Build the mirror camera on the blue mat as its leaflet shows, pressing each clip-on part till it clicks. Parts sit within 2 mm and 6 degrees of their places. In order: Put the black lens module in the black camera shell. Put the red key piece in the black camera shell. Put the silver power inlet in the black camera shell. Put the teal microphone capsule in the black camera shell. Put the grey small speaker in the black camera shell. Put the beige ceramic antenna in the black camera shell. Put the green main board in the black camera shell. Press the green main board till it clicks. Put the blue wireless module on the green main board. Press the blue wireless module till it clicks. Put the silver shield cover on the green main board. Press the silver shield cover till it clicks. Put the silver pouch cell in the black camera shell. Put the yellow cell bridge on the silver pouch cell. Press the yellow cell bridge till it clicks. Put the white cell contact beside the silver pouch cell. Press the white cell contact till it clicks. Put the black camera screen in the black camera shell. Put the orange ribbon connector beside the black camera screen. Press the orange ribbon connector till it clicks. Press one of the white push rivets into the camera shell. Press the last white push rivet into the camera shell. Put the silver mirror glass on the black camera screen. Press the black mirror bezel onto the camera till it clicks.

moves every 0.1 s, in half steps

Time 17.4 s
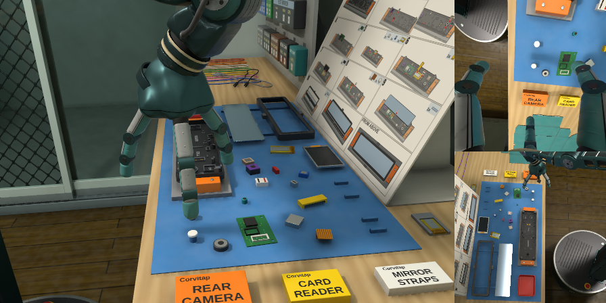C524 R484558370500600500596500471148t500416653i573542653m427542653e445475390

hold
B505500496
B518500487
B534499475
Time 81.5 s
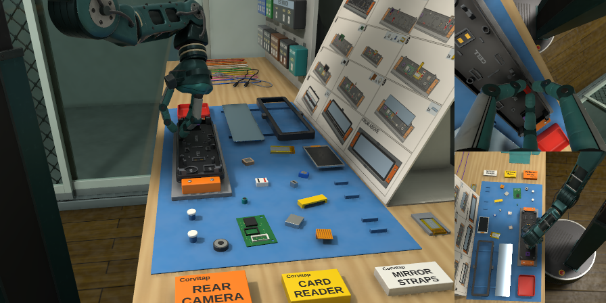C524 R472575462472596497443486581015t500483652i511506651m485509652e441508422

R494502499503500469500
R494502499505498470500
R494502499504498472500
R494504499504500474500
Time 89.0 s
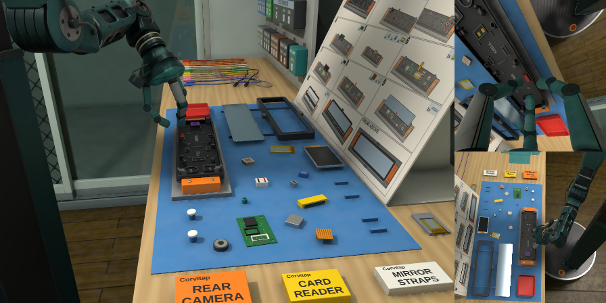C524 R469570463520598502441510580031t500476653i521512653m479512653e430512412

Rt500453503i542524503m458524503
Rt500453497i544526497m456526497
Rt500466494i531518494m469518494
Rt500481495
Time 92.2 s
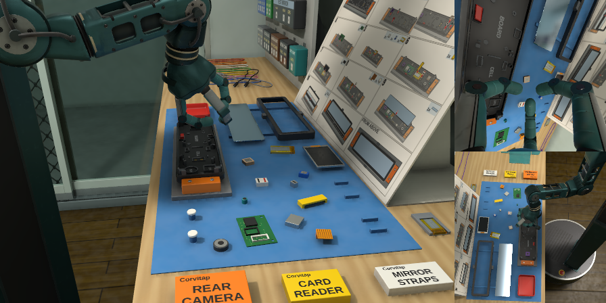C524 R497564441548585523588455484023t500478636i517510636m484509636e425513398

R528510482517554525500t500501499i497498499m503498499
R528510482515556526500t500502500i499500500m500500501
R528510482512556526500t500502499i499499499m502499499
R526510481511554528500t500504499i497498498m503498498
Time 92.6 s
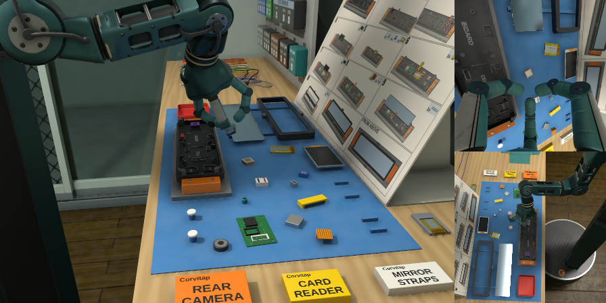C524 R502566437540590516581473448020t500480636i515509636m485509636e431513400

R526510481507554530500t500501501i501501501m499501500
R526510481504554531500t500500501
R525510483501554529500
R527510484499556528500
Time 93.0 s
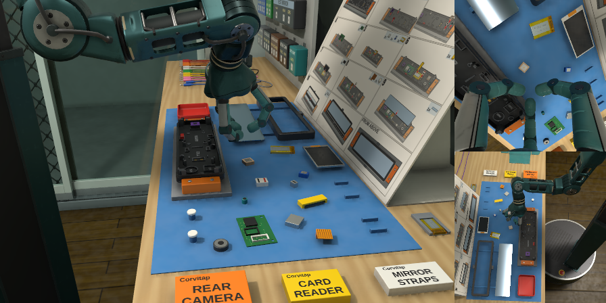C524 R508569432520598506552494415020t500482636i516509636m484509636e440512402

R526510481500558526500
R527510479502560520500
R527510479501560513500
R525510478500562507500
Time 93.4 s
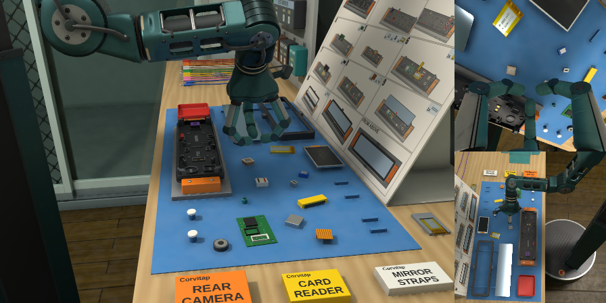C524 R514571428506600501510501400020t500482636i516509636m484509636e446510401

R524510480501562503500
R524512480502562501500
R525512478502562501500
R525512478502564501500
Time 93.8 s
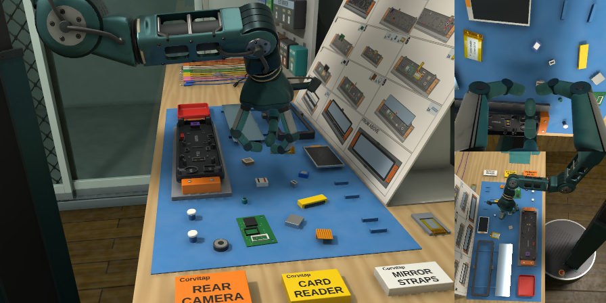C524 R519574423503600500462501407020t500482636i516509636m484509636e445511401

R527512479502564501500
R526510481501560503500
R523508482501556503500
R521508485500552500500
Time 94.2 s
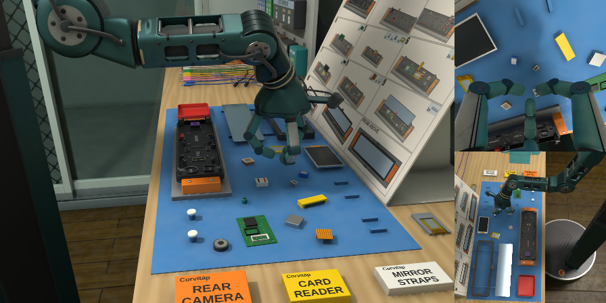C524 R525576419500600500425501434020t500482636i516509636m484509636e446511401

R518508486500546500500
R515508488500538500500
R514506490498532499500
R511504493499526502500
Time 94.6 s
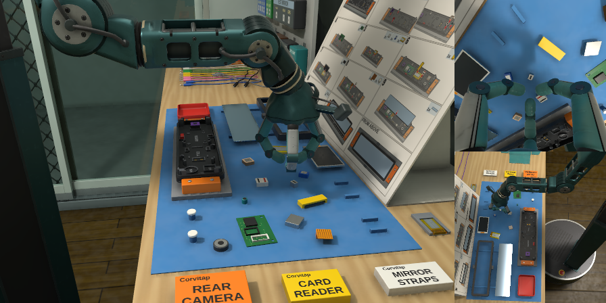C524 R529578416501600500408501460020t500482636i516509636m484509636e447510401

R508502495499518502500
R505502496500512500500
hold
hold
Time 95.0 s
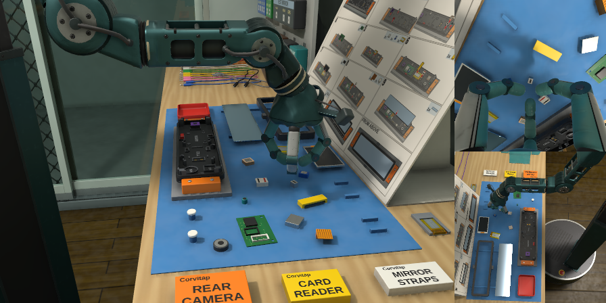C524 R530578415500600500405500470020t500482636i516509636m484509636e448510402

hold
R500500500498494499500t500501499i499499499m501499499
R501500498500488500500t500503499i496498498m504498498
R501500498500480500500t500501500i499499500m501500500
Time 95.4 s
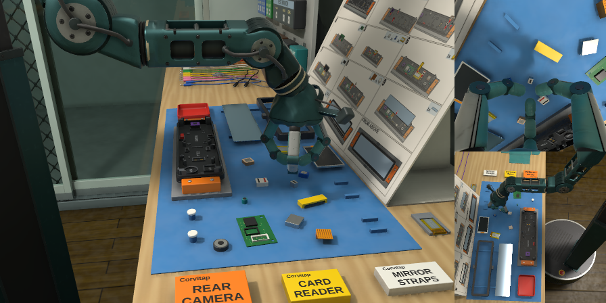C524 R530578415500600500406500465018t500483636i515509636m485509635e448510401

R501500498500470500500t500502499i497498499m502499499
R502500497500458500500t500499501i501501501m499501501
R502498497500452500500t500500501i500500501
R502500497500450500500
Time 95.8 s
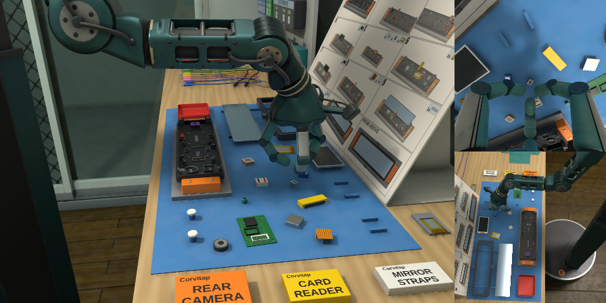C524 R530578414500600500418500443016t500483636i514508636m486508635e451509400

R502500497500452500500m500500501
R504498498500458500500
R501500498500464500500
R502500497500470500500
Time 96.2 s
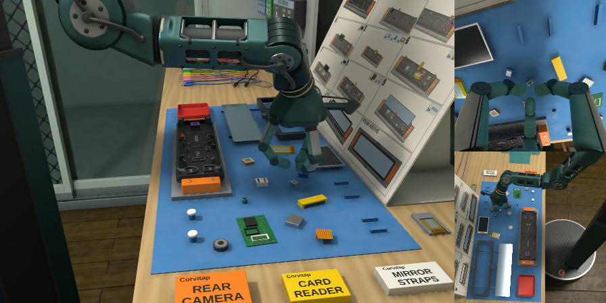C524 R531578414501600500444500417017t500483637i514508637m485508637e455508399

R501500498500478500500
R500500500502486501500
R501500498501490503500
hold
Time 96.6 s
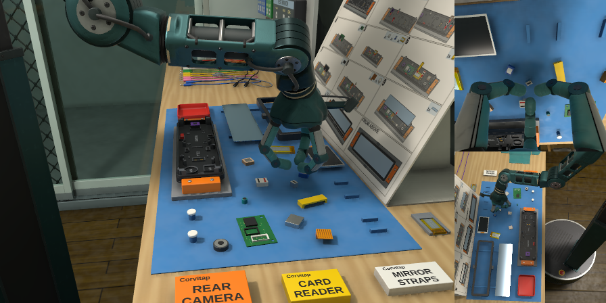C524 R531578414500600500455500410016t500483637i514508637m486508637e458506398

hold
R498506499
R498514499
R500524500
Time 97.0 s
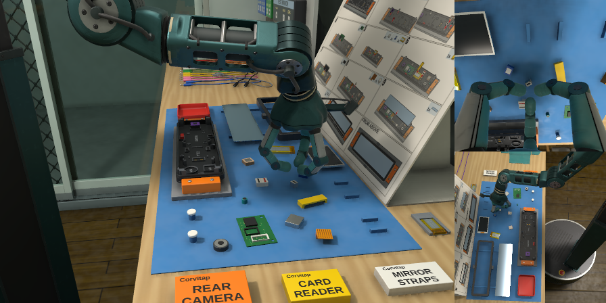C524 R531579413499600500456500410016t500483637i514508637m486508637e459506398

R500528500499502497500
R500526500
R499524502500500500500
R500516500
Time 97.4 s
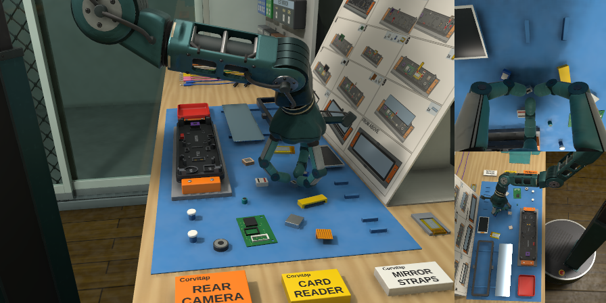C524 R531586414500600500455500411016t500483637i514508637m486508637e460506399

R500510500
hold
hold
hold
Rt500505500i496498500m504497500
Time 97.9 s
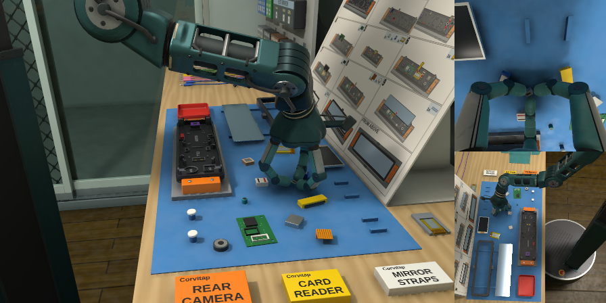C524 R531587414500600500455500411016t500483637i514508637m486508637e461505398

Rt500502498i497498498m503498498
Rt500502500i498499500m502499500
Rt500501499i499499499m501499499
Rt500503499i497498498m503498498
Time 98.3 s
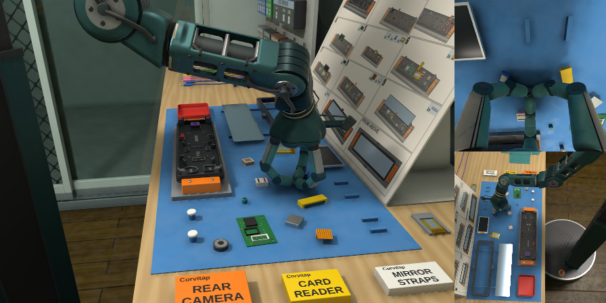C524 R531587414500600500455500411011t500486636i511507636m488507636e461505398

hold
R500494500
R500484500
R498468499
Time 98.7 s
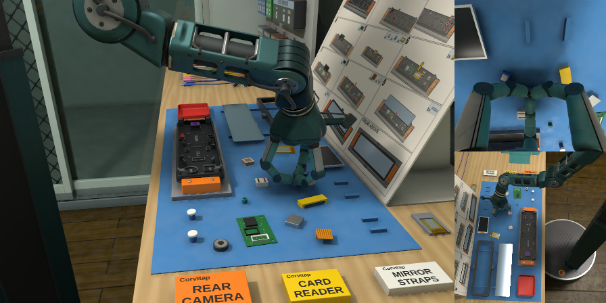C524 R531585414500600500455500411008t500487636i509505634m488507636e460506398

R497452501500498500500
R495454504500484500500
R491474511500462500500
R488490516500446500500
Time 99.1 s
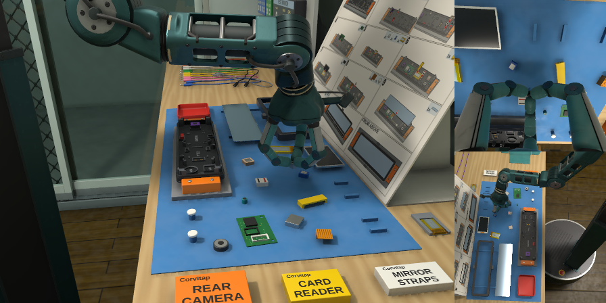C524 R529577415501600500468500405008t500487636i509505634m488507636e459506399

R486496519500440500500
R486498519499438497500
R484498518499436497500
R484496518500438496500
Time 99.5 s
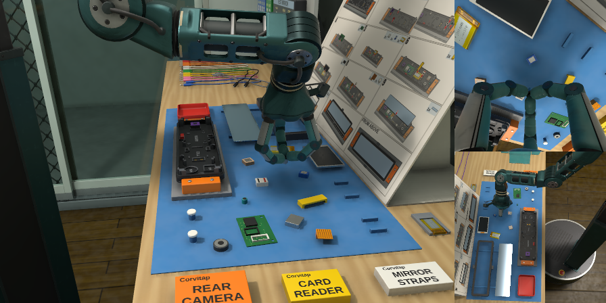C524 R526576419503600500515499401008t500487636i509505634m488507636e462505400

R484496518500440493500
R482498517497440489500
R482498517498440485500
R482498517498442480500
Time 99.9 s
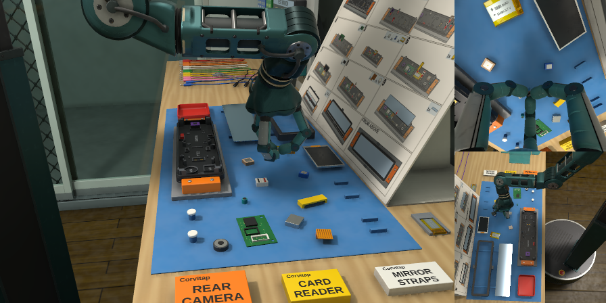C524 R523576423512599502558495418008t500487636i509505634m488507636e461505402

R483498515497442475500
R483498515494442475500
R482498517492444479500
R484498518489444479500
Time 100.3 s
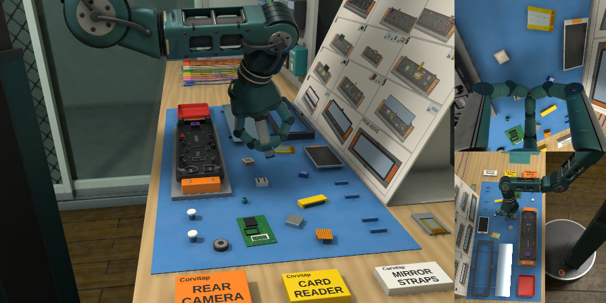C524 R519575426528596507585479451008t500487636i509505634m488507636e454508403

R484500518487442483500
R484498518485442486500
R485498517481442488500
R484498518480442490500
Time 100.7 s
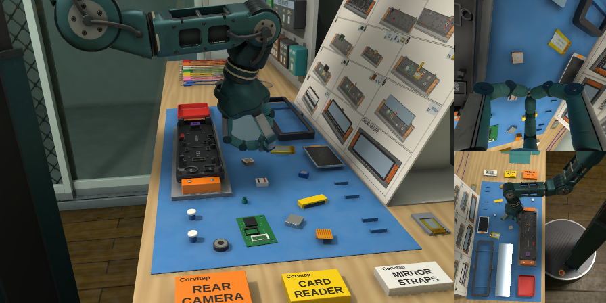C524 R516574430535593510594465495008t500487636i509505634m488507636e449509406

R484498518480442490500
R484498518480442490500
R484498518479442492500
R484496518479442492500
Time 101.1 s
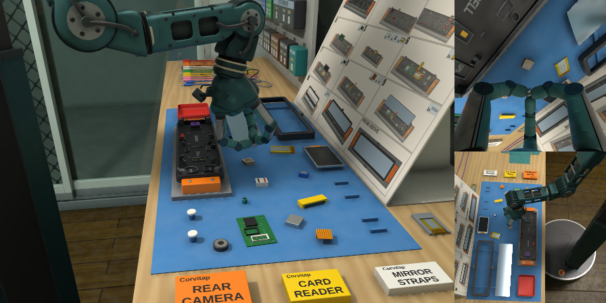C524 R513574434536592512585462536008t500487636i509505634m488507636e446510408

R484496518479442492500
R484498518479442492500
R484498518479442492500
R486498519478442493500
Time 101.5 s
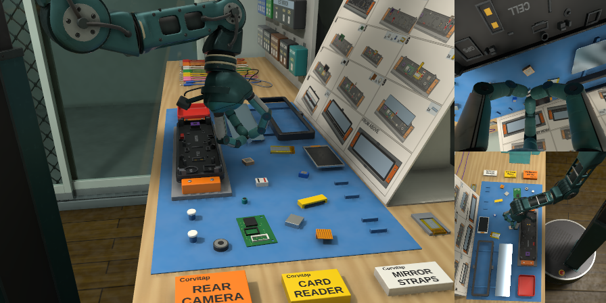C524 R509573439536592514553467578008t500487636i509505634m488507636e442511409

R486498519477442495500
R484498518476442497500
R485498517476444501500
R487496518476444504500
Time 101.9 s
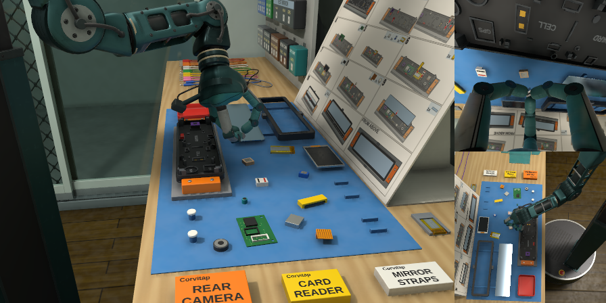C524 R506573443532594512513483598008t500487636i509505634m488507636e439511410

R488496519477444507500
R486498519478444510500
R487498518476444511500
R487498518478442510500
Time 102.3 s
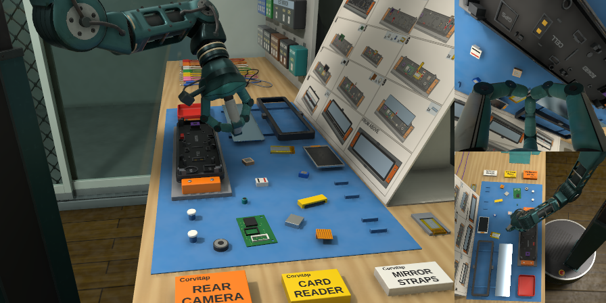C524 R503572446522597507476498597008t500487636i509505634m488507636e439511413

R486498519481440507500
R484498518485440505500
R485498517487440501500
R485500517489440498500
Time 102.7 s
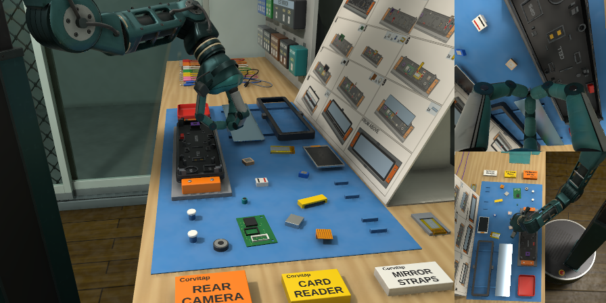C524 R500572450515599502435508576008t500487636i509505634m488507636e436511412

R482500517490438496500
R484500518492438497500
R484500518492438497500
R484500518490438496500
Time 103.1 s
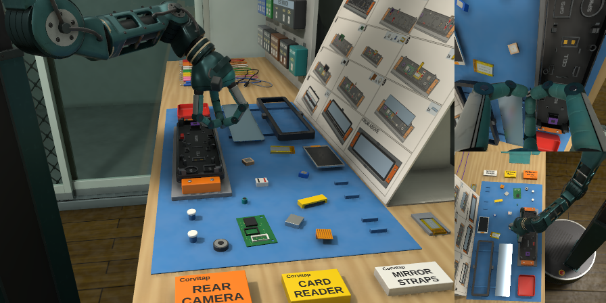C524 R496572454516599501408514537008t500487636i509505634m488507636e431512406

R484500518490440496500
R485500517492440497500
R485500517490438496500
R485500517490442496500
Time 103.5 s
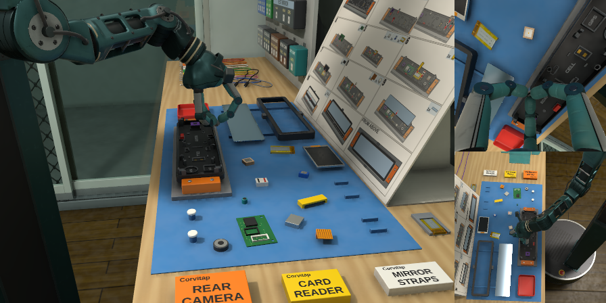C524 R492572459518598502403518484008t500487636i509505634m488507636e427513401

R486500515492448497500
R489500514492452497500
R489500510494458499500
R492508509496468500500
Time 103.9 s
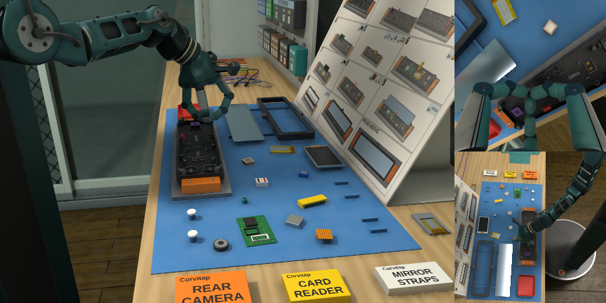C524 R490572462519598502416517449008t500487636i509505634m488507636e425513398

R496520507497480498500
R498526503498490499500
R497522501
R500514500
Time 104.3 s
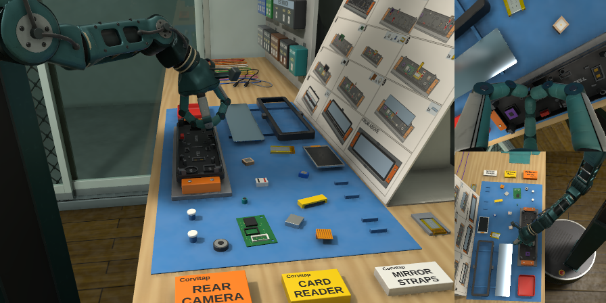C524 R489576463519598502421517441008t500487636i509505634m488507636e425513398

hold
hold
hold
R500504500
R500510500
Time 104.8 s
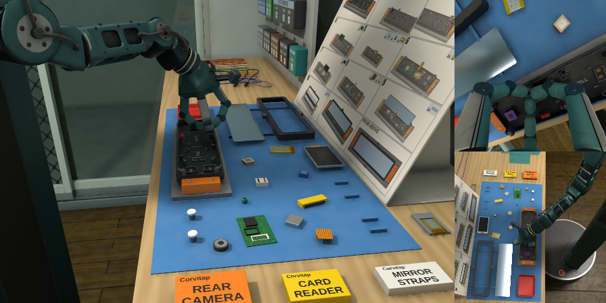C524 R489578463519598502421517441008t500487636i509505634m488507636e425513398

R500512500
R500512500500498500500
R500510500
R500506500
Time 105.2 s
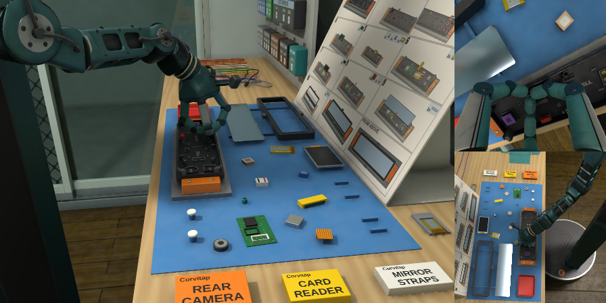C524 R489580463519598502422517440008t500487636i509505634m488507636e426513399

R499502497
R498500496
hold
hold
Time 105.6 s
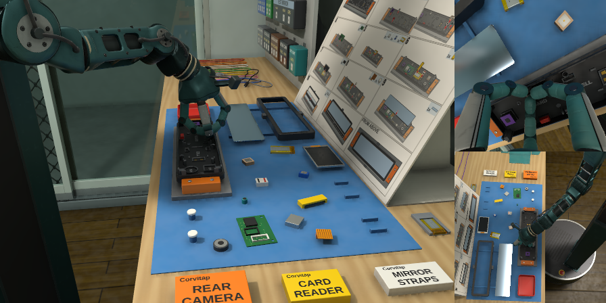C524 R489580463519598503422517440008t500487636i509505634m488507636e425513398

Rm503499499
Rt500501500m501500500
Rt500499500m499500500
Rt500498500i501501500m499501500
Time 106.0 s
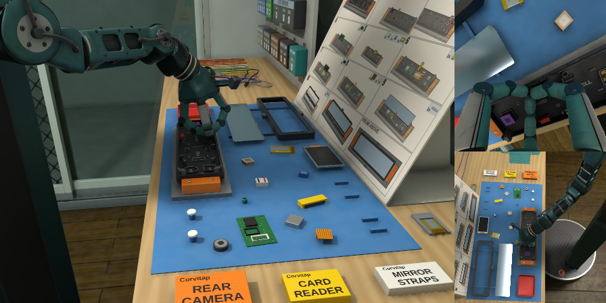C524 R489580463519598502422517440008t500487636i509505634m488507636e425513398

Rt500497500i502501500m498501500
Rt500497500i503502500m497502500
Rt500497500m498501500
hold
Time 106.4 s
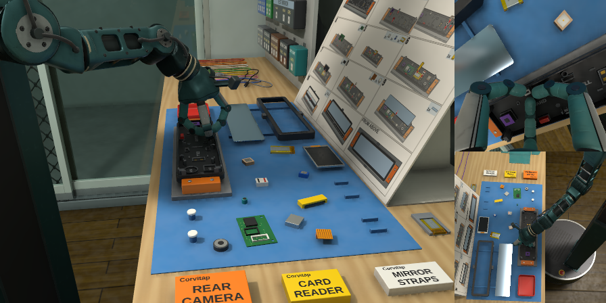C524 R489580462519598502422517440014t500483636i511506634m485508636e425513398

hold
R500498500
Ri501501500
R500496500i502501501
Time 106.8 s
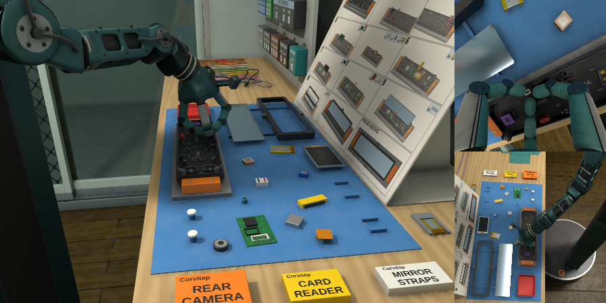C524 R489580462519598502422517440016t500482636i512507634m485508636e425513398

R500490500i503502502
R500482500
R500476500m499500500
R500476500i501501501
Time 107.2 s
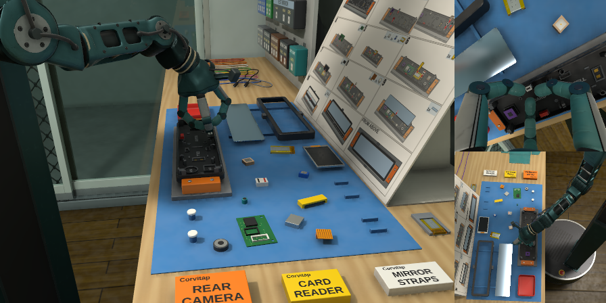C524 R489576462519598503422517440018t500482636i515508636m485509636e425513398

R500478500
R498484499
R500490500
hold
